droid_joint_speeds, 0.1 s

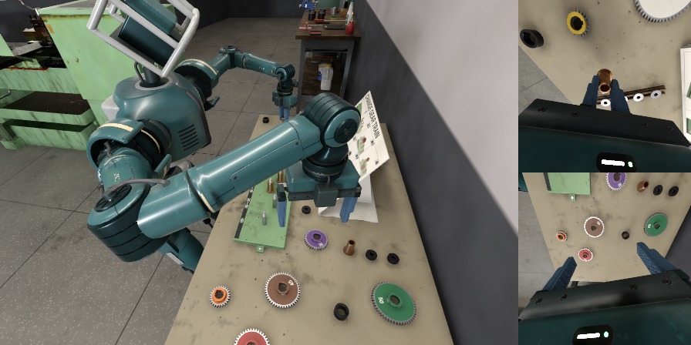R joints 117 49 -96 83 -74 107 -71, 491 -300 297, 0 -1 -100, 96 27 -1, 110. L joints 82 90 -85 118 -92 88 -101, 347 415 97, 1 1 -100, 77 -63 0, 20. Torso joints 393. Base. Camera 464 -624 687, -17 73 -66, 98 20 -3

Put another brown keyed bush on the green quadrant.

[0.00, 0.01, 0.00, 0.01, 0.00, 0.00, 0.00, 0.00, 0.15, -0.45, 0.20, 0.36, 0.15, 0.31, 1.12, 1.00, 0.000, 0.000, 0.000, 0.00]
